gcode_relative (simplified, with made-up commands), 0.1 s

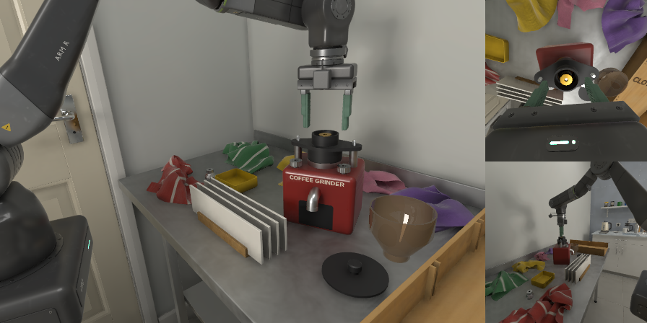R 695 -23 234, 0 0 -100, 64 -77 0, 72. Base. Camera 306 -564 396, 31 88 -35, 93 -36 -7

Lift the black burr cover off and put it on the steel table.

G91 G1 X-0.5 Y0.4 Z-7.8
